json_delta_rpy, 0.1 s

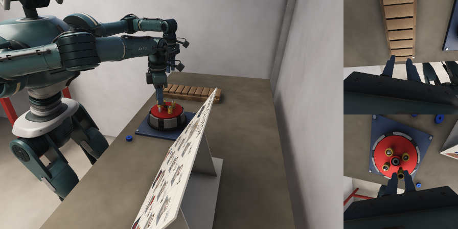R 445 78 127, 0 0 -100, 49 -87 0, 18. L 395 394 138, 0 0 -100, -31 -95 0, 30. Base. Camera 723 -650 531, -26 81 -52, 96 28 -3

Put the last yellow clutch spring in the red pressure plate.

{"right": {"position": {"x": 0.2, "y": 0.1, "z": -2.4}, "grip": 0.01}}
